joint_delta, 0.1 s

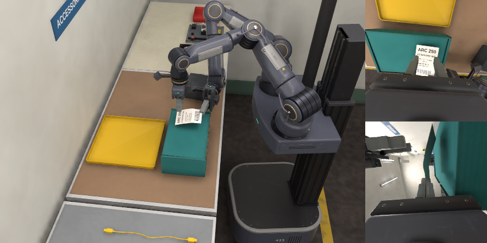R joints 8 61 15 121 115 60 -105, 427 82 145, 36 93 0, 0 0 -100, 0. L joints -58 76 -91 81 -122 -85 147, 522 92 192, 0 0 -100, -16 -99 0, 38. Torso joints 518. Base. Camera 551 1307 1199, -2 -74 -67, -100 4 0

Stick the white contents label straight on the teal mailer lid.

R501505498497498502498500 L500504503505503506497500 B500500500
